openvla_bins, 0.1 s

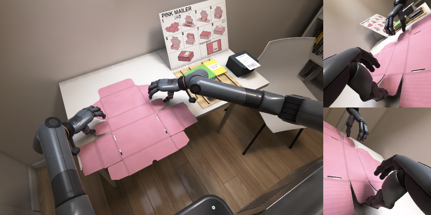R -16 -47 867, -40 48 78, -91 -33 -26, 57, tips 16 9 124, 27 82 125, 6 83 125, -16 83 121. L -280 68 783, 18 24 95, -44 89 -14, 57, tips 16 -9 124, 27 -83 124, 6 -83 125, -16 -83 121. Base. Camera 1501, 0 -59 -81

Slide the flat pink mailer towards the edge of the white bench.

126 126 123 128 128 128 112 128 128 128 128 128 128 128 128 128 128 128 128 130 125 126 128 128 128 115 128 128 128 128 128 128 128 128 128 128 128 128 128 128 128
